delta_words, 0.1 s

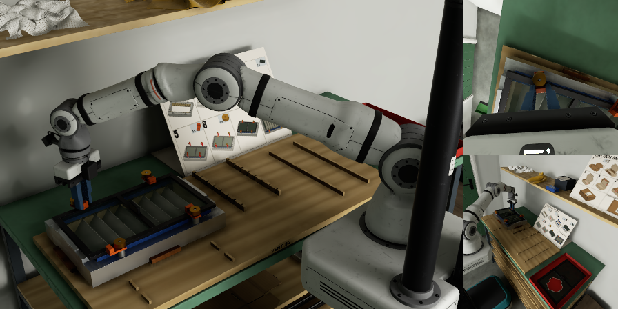R -368 789 1225, 0 100 0, 47 0 89, 19. Camera 886, -1 48 88, 100 1 0

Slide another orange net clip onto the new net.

R left 5 near 7 cw 21 close 3
